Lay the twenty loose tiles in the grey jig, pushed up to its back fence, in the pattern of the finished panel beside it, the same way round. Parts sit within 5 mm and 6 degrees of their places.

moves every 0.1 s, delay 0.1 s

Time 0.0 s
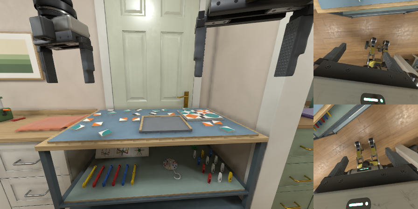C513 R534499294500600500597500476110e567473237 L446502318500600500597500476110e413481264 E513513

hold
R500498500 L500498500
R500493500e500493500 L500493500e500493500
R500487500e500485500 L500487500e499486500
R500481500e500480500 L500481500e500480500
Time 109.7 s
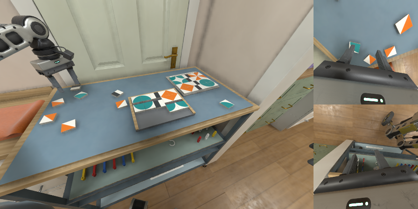C542 R602571277499600500423499436052e630531212 L402567353500600500462500407063e386528285 E510542

L488532528
L491525520
L496515509
L499507502
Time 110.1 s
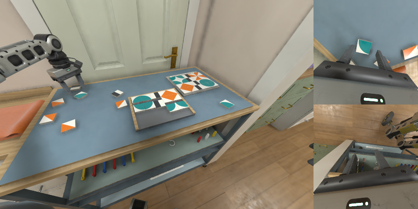C542 R602571277499600500423499436052e630531212 L397580364500600499462499408063e393531293 E510542

hold
L500501500
hold
hold
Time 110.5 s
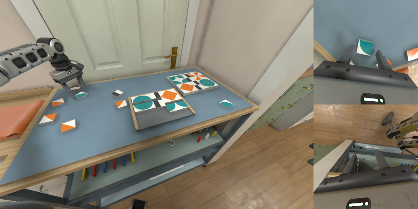C542 R602571277499600500423499436052e630531212 L397582365500600500462500408063e393532293 E510542

L500501500
L499508501
L499514502501501500500
L499514502
L500511501
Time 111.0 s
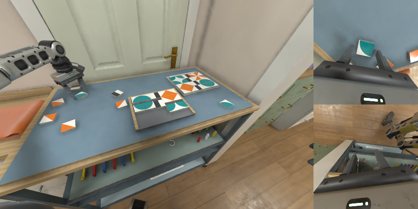C542 R602571277499600500423499436052e630531212 L397586365500600500461500408063e393533293 E510542

L500506500
hold
hold
L500500500500500500479
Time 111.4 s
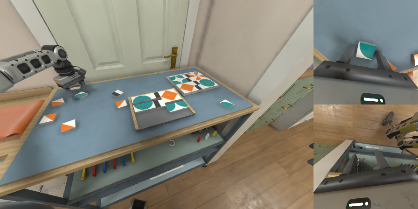C542 R602571277499600500423499436052e630531212 L397589366500600501461501408063e393534293 E510542

hold
hold
hold
L500498500500500500490
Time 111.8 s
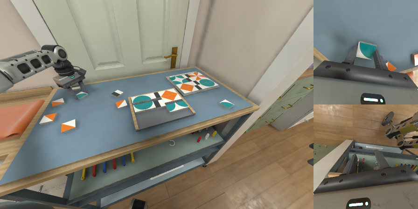C542 R602571277499600500423499436052e630531212 L397589366500600501461501408047e393534293 E510542

L500489500
L502478500
L511474497500499500500
L522477494500497500500e498489497
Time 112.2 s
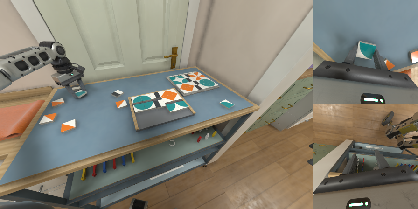C542 R602571277499600500423499436052e630531212 L397584366500600501461501408047e393533293 E510542

L535485490500494500500
L545492487500493500500
L550497486499492500500
L551499485499492500500
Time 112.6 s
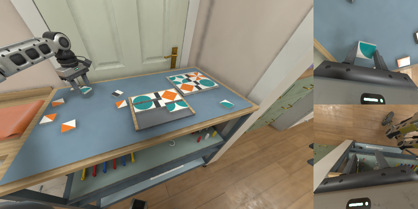C542 R602571277499600500423499436052e630531212 L411577362499600501468501405047e392530292 E510542

L552500485499492500500
L551500485500492499500e509498509
L551500486500492499500e512497512
L551500486500492499500e514499513
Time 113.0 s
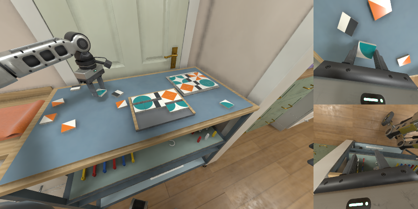C542 R602571277499600500423499436052e630531212 L433577355499600501480501402047e395530295 E510542

L551501485500492500500e518498515
L551501485500492500500
L551499486500492499500
L551499486499492499500
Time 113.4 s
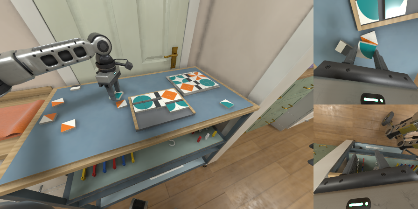C542 R602570277499600500423499436052e630531212 L456577349499600501491501400047e402529301 E510542

L551500486499492500500
L551500486500492500500
L551500485500492499500
L551500485500492499500e536495514
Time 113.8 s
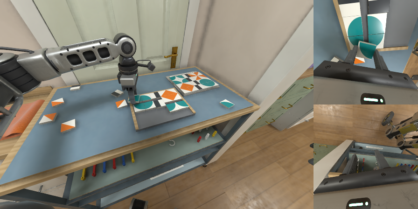C542 R602570277499600500423499436052e630531212 L478576343499600500503500400047e415529309 E510542

L551500486500492500500
L551500486500492500500
L551500486500492500500
L551500486500492499500
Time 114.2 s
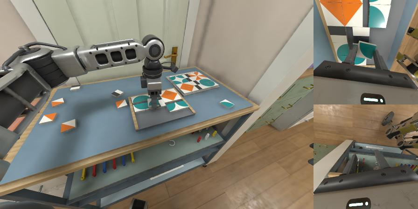C542 R602570277499600500423499436052e630531212 L500577336499600500515500401047e432528314 E510542

L551500486500493499500
L550500486500493499500
L549500486500492500500e545496496
L544502487501493500500
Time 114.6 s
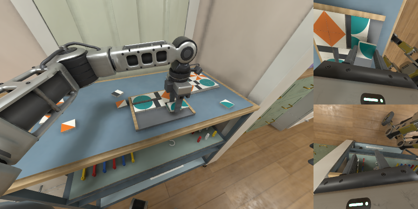C542 R602570277499600500423499436052e630531212 L522577330500600500527500404047e452528315 E510542

L529505492501496500500
L512508497500498499505
L502506500
hold
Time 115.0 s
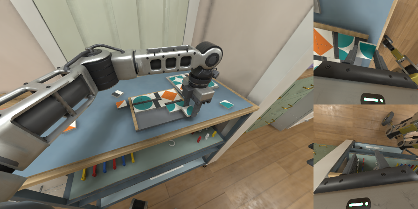C542 R602571277499600500423499436052e630531212 L535579326500600500534500406047e464529314 E510542

hold
hold
hold
L499506499
L498511498500501500500
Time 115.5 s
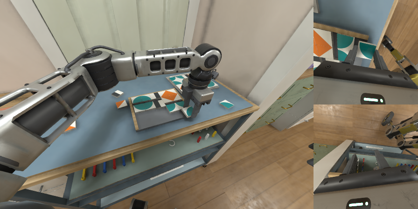C542 R602571277499600500423499436052e630531212 L535580326500600500534500406047e464529314 E510542

L498511499
L499508502
L500505508
L500503512
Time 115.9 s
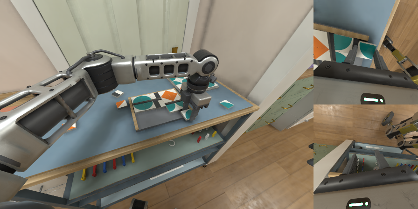C542 R602571277499600500423499436052e630531212 L535584326500600500533500406047e463532314 E510542

L500501509
L500501503500500500510
L500500500500500500505
hold
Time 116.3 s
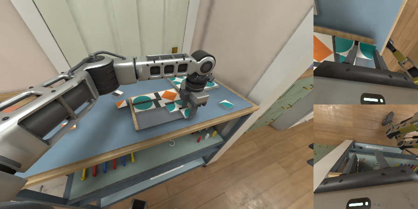C542 R602571277499600500423499436052e630531212 L535585329500600500533500406057e464532314 E510542

hold
L500499500501500501500
L500497500507500503500
L500495500512500504500
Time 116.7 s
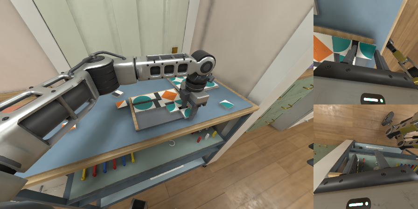C542 R602571277499600500423499436052e630531212 L535585329500600500533500406052e464532314 E510542

L500496501512500504500
L499497504509500503500
L497499508505500502500
L496500511
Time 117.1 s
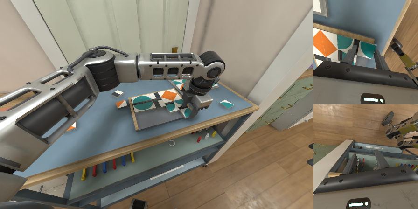C542 R602571277499600500423499436052e630531212 L534583330494598516532517407053e466529313 E510542

L496500509
L498500505
L500499500
R500500502500499500511 L501497497
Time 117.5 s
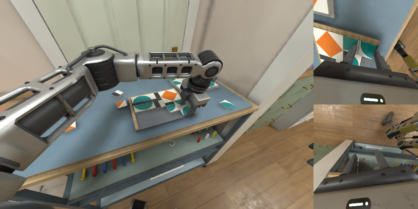C542 R602571277499600500423499436052e630531212 L533583333493598518532519407052e465529313 E510542

R497500515500491500500 L501489497e501489499
R493501531500482500500 L498482500e497486499
R490503546500474500500 L485484505500496499500
R489505555500468500500 L469491511500491498500
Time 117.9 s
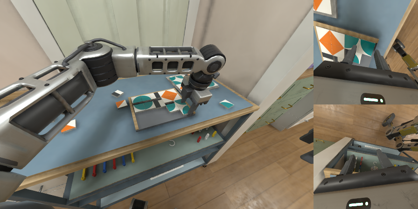C542 R601571284499600500432499426063e630532220 L533578333494598518532519407052e465524313 E510542

R488506558500466500500e489512561 L455496516500487497500
R487507559501466499500 L446498518499484496500
R487508558501465499500 L442498519499483496500
R488507559501465500500 L441498519500483496500
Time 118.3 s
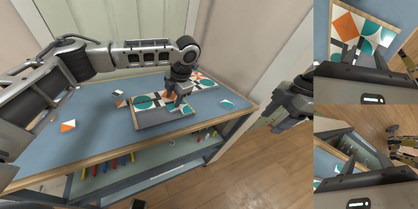C542 R596573308499600499475499403063e626536246 L515575339495598517549517415052e447524315 E510542

R489507559501466500500 L442499519500483497500e449501492
R489508558501466500500 L442498520500483497500e451499488
R489510554501468500500 L441497520501484496500e453500485
R490513547501473499500 L441497519501484496500
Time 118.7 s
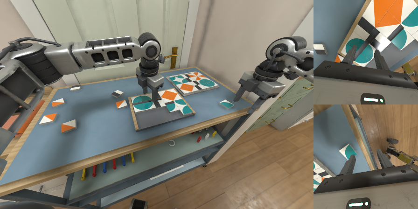C542 R591577333499600499526499403063e614537267 L490575347496599516570514430052e425525312 E510542

R495513529502483499500 L442497519502483497500
R499512511 L442497520502483497500
R502508501 L442497519502483497500
L442497519502483497500
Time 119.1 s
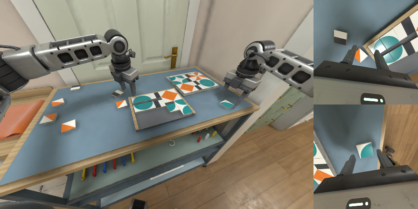C542 R588582346500600500551500414063e605538277 L464574356498598518586510450052e407527304 E510542

L441497520502483497500e478499483
L441497520503483497500e480499483
L441496520503483498500e484499485
L441497520503483498500
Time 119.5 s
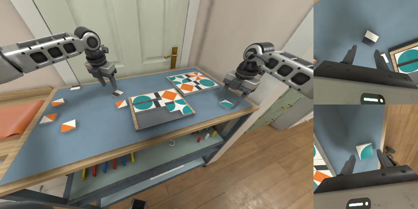C542 R588583347500600500551500414063e605538277 L439572365498598520596507474052e396527296 E510542

L442497520504483498500
L441498519504483498500
L441498520504483498500
L441498520504483499500
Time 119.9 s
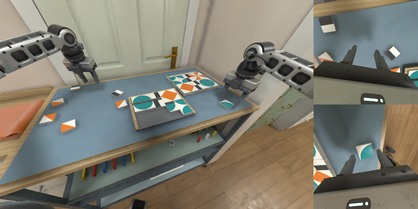C542 R588582347500600500550500414063e606538277 L413571373496597524600504500052e392528292 E510542

L441498520504483499500e507496508
L444498519504484499500
L455498516503487500500
L468500512502491500500
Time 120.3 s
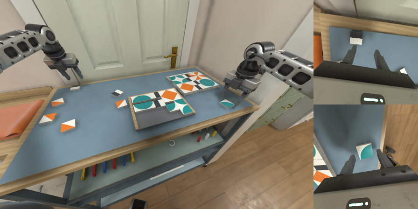C542 R588582346500600500550500414063e606538277 L387570382492596528597501525052e395527295 E510542

L484500507502495500500
hold
hold
hold
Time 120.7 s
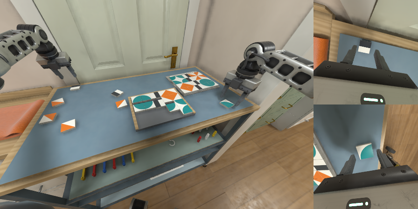C542 R588582347500600500550500414063e606538277 L379570385490595529594499534052e399527299 E510542

L500500500
hold
R500504500
R501511501499499500500
